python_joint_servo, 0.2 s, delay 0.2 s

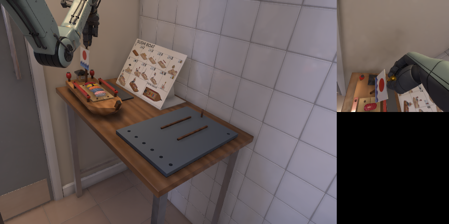R joints -62 28 99 13 -91 -10, 317 587 1109, -7 2 -100, 21 98 1, 9, tips 20 43 149, 31 71 150, 8 71 149, -13 50 71. Torso joints 790. Base. Camera 230 -644 1372, 38 80 -46, 92 -37 10
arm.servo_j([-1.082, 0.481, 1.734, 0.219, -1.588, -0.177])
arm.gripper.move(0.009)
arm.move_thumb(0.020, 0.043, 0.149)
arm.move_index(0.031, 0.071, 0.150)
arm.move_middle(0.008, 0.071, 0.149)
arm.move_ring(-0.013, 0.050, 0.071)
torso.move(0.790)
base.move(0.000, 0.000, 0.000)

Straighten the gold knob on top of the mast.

arm.servo_j([-1.110, 0.452, 1.781, 0.175, -1.576, -0.173])
arm.gripper.move(0.000)
arm.move_thumb(0.020, 0.048, 0.148)
arm.move_index(0.030, 0.069, 0.149)
arm.move_middle(0.008, 0.068, 0.149)
arm.move_ring(-0.013, 0.051, 0.070)
